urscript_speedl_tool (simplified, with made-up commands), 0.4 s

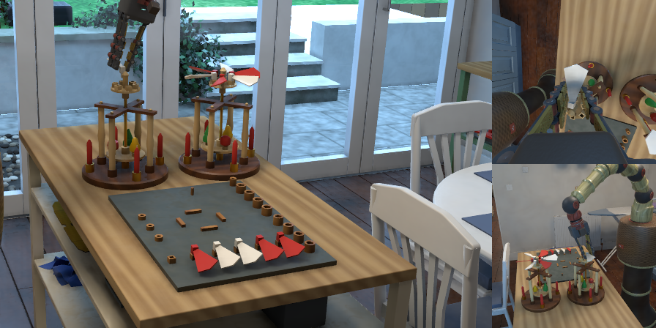R -305 465 2062, -28 95 -13, 77 30 56, 27. Base. Camera 1561, 2 33 94, 100 -5 0

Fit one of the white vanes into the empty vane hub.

speedl(in_tool([0.001, 0.000, 0.002, 0.00, 0.00, 0.00]), a=5)
rq_move(212)
set_base([0.000, 0.000, 0.000])
